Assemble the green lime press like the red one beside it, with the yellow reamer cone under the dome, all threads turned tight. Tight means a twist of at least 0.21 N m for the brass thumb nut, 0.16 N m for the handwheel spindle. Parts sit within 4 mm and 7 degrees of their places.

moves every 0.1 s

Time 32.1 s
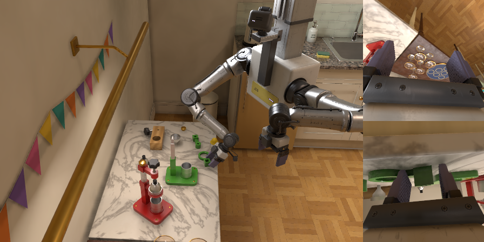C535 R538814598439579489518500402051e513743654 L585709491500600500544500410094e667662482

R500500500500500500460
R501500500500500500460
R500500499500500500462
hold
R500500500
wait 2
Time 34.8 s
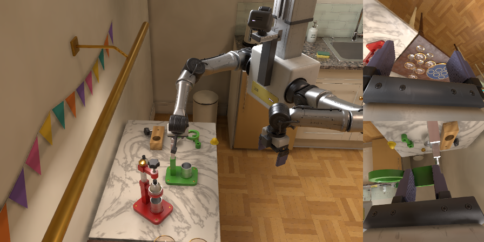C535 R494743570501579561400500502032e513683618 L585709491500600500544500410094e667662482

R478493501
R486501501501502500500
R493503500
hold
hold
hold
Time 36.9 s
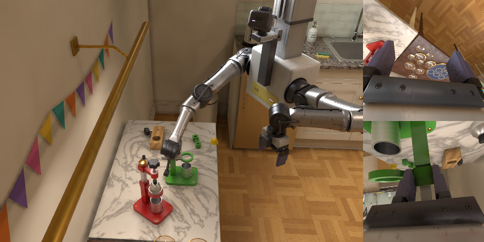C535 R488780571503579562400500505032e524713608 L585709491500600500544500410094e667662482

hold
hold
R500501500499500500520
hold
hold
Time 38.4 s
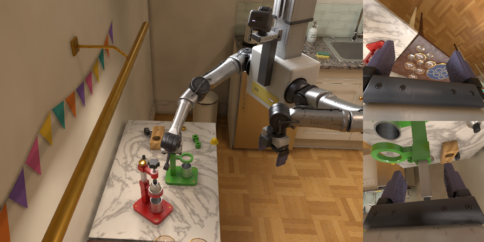C535 R488768569502579561400500504068e518701612 L585709491500600500544500410094e667662482

R500454519494487500500
R501450523493482499500e474441545
R500452531491478498500
R500461540490476497500
R502481549490474496500
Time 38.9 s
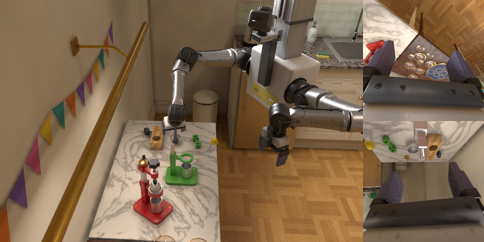C535 R488744581487587548404500474082e504673638 L585709491500600500544500410094e667662482

R504506553490472495500
R505528551490471493500
R504539546490471492500
R504545543491471491500
R504547541492471490500e497523553
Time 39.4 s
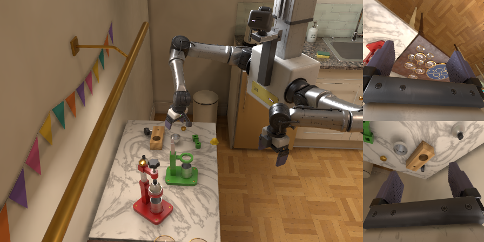C535 R490755608479596519432500426082e497675672 L585709491500600500544500410094e667662482

R505548540493472490500
R505547539494473490500
R505547540495474490500e506536548
R505547541497476490500e509536545
R505545540498479491500e511534538
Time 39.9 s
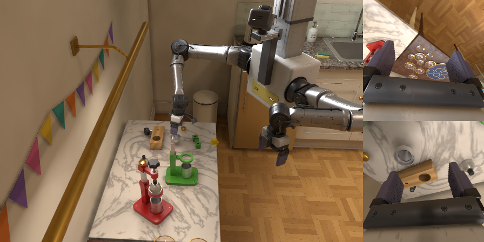C535 R492780629492600502474500403082e499691697 L585708491500600500544500410094e667661482

R505542536499483493500e512532533
R503532529499488495500e510521524
R502524521499492497500e506510513
R501513512e503504506
R500506505e501502502
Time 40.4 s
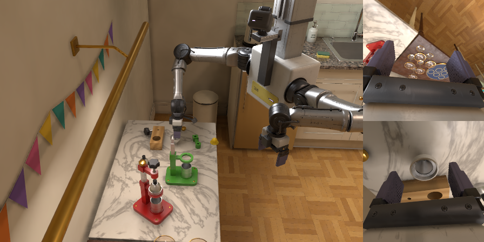C535 R494795642500600500494500400082e503700708 L585709491500600500544500410094e667661482

R500501501e500500500
hold
hold
R496504499
R492510499
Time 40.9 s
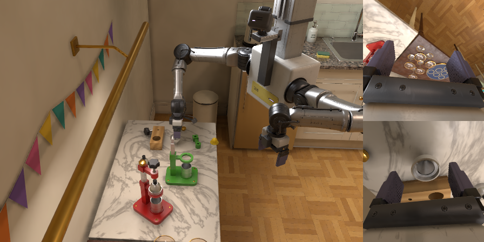C535 R493796643500600500494500400082e503701707 L585709491500600500544500410094e667661482

R491515499
R494518500
R497517500
R499514500500499500500
R500508500
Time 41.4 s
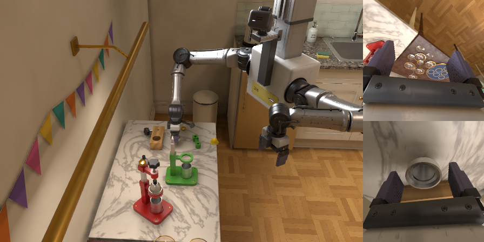C535 R491804642500600500494500400082e502705704 L585709491500600500544500410094e667661482

hold
hold
R500500500500500500460
R500500500500500500460
R500500500500500500460
hold
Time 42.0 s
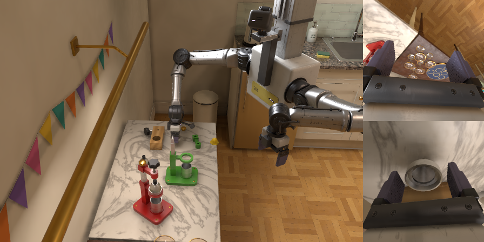C535 R491805642500600500495500400078e502706704 L585709491500600500544500410094e667661482

R500500500500500500460
R500500500500500500460
R500500500500500500460
R500500500500500500490
R500500500500500500490
R500500500500500500490
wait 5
R500490499
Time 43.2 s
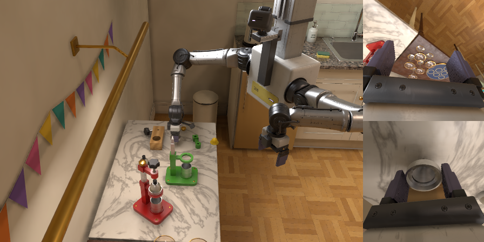C535 R491805642500600500495500400059e502706704 L585709491500600500544500410094e667661482

R501480497
R504472487
R510470475
R516469461
R519468454e489487468
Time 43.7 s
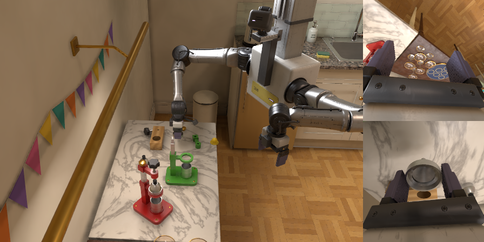C535 R496790631500600500495500400059e500700701 L585709491500600500544500410094e667661482

R521468450e488485461
R521468449e490487460
R521469448e492488458
R519469447
R516472446
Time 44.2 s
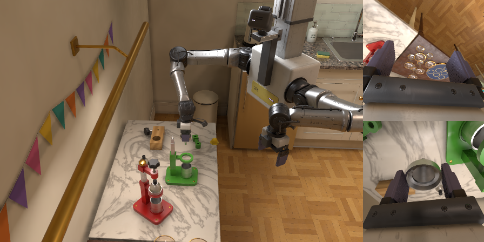C535 R506774604500600500495500400059e496693679 L585709491500600500544500410094e667661482

R513472446
R507476445
R500482446
R495490454
R492497466500500500500
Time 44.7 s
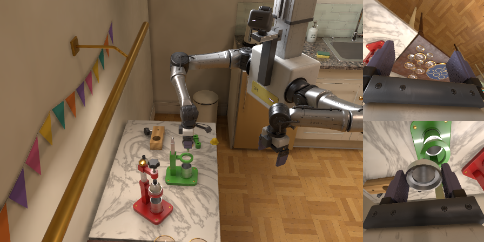C535 R508765578500600500495500400059e497691656 L585709491500600500544500410094e667661482

R493504478
R495508487
R498507494
hold
hold
hold
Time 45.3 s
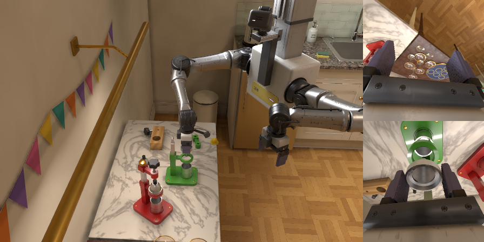C535 R506767573500600500495500400059e498693649 L585709491500600500544500410094e667661482

hold
R500507500
R500515500
R501522500e502509495
R500522500
R500519500
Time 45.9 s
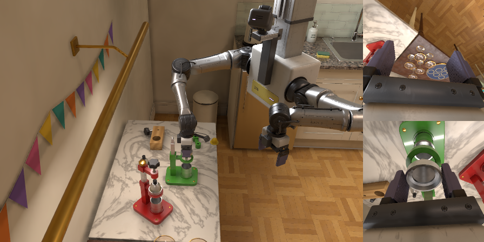C535 R506773573500600500495500400059e499697648 L585708491500600500544500410094e667660482

R500516500
R500512500
R500509500
R500505500
hold
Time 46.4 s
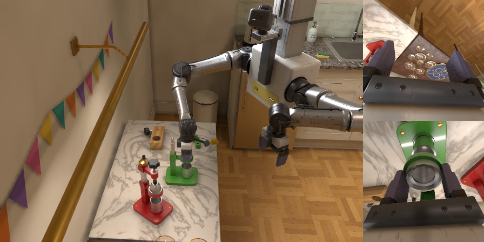C535 R506781573500600500495500400059e499701647 L585709491500600500544500410094e667661482

hold
R500501500500500500523
hold
hold
hold
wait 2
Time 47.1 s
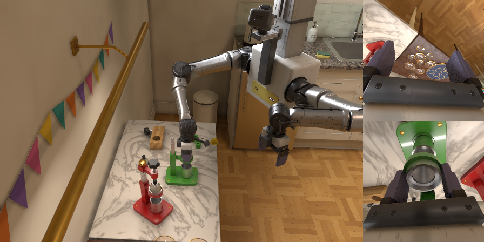C535 R506781573500600500495500400059e499701647 L585709491500600500544500410094e667661482

hold
hold
hold
hold
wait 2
R501495501
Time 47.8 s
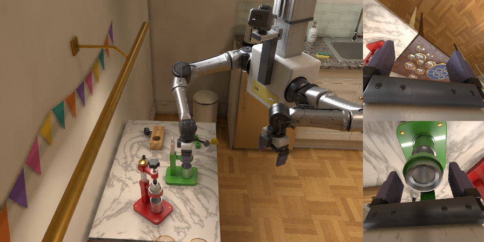C535 R506781573500600500495500400082e499701647 L585709491500600500544500410094e667661482

R502486503
R508480513500500500472
R516479527
R526486541
R531495550
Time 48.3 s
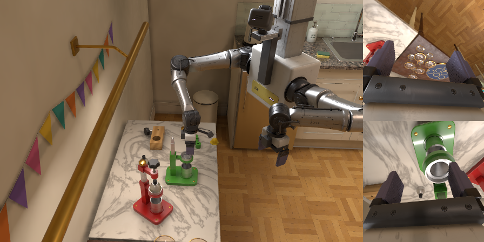C535 R512773583499600500495500400078e497694656 L585709491500600500544500410094e667661482

R534506553
R534514553
R534520552e500510532
R533524551e501514532
R532526551e503519532
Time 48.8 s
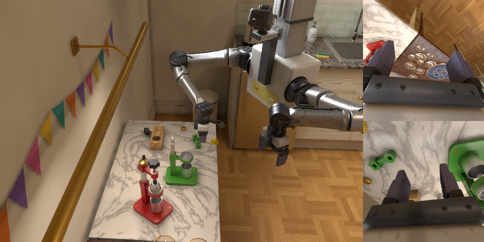C535 R529780610499600500495500400054e496698675 L585709491500600500544500410094e667661482

R532527550e505523532
R532527550e507524533
R532528549e513535541
R531527547e520542548
R529525544e523538548
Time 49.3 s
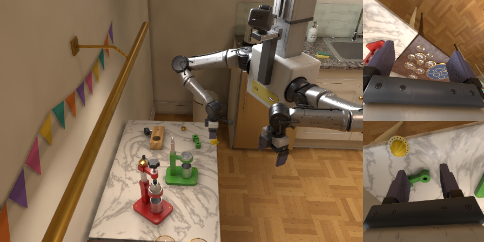C535 R544792633500600500495500400054e501714695 L585709491500600500544500410094e667661482

R523520536e521526538
R515514525e518519529
R509508514e512512520
R504504506e506506510
hold
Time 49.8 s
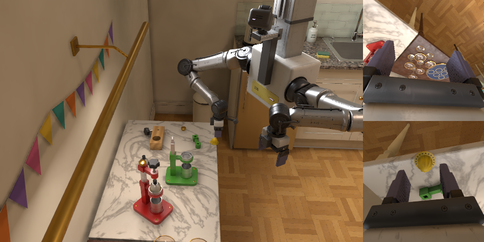C535 R553800648500600500495500400054e509723709 L585709491500600500544500410094e667661482

hold
hold
R496508500
R492517500
R490523500
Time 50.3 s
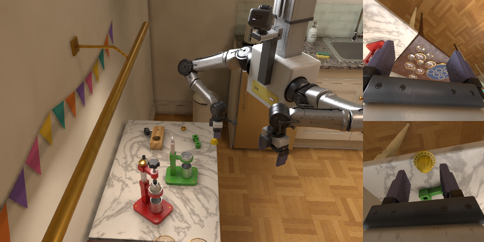C535 R552803647500600500495500400054e509724709 L585709491500600500544500410094e667661482

R492524499
R495523499
R498519500
R500511501
hold
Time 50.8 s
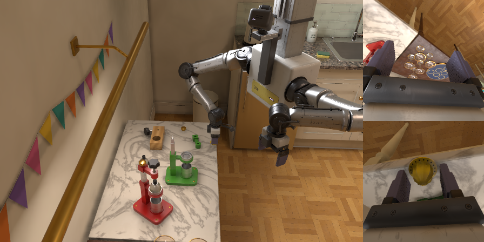C535 R549814647500600500495500400054e511728707 L585709491500600500544500410094e667661482

R500500500
R500500499500500500460
R500500499500500500460
R500500500500500500460
hold
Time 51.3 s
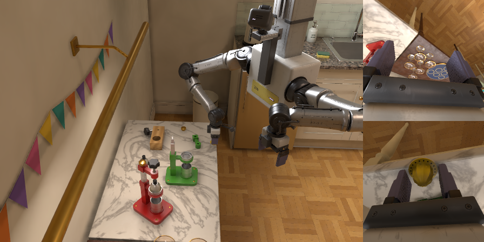C535 R549814647500600500495500400047e511728707 L585709491500600500544500410094e667661482

R500500500500500500460
R500500500500500500460
R500500500500500500490
R500500500500500500490
R500500500500500500490
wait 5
R500490499
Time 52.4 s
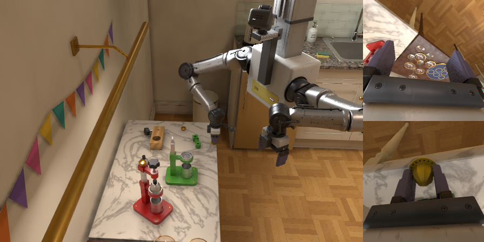C535 R549814647500600500495500400034e511728707 L585709491500600500544500410094e667661482

R498479497
R492472488e490484495
R485469477e486482485
R479467464e483482475
R475466456e482481469
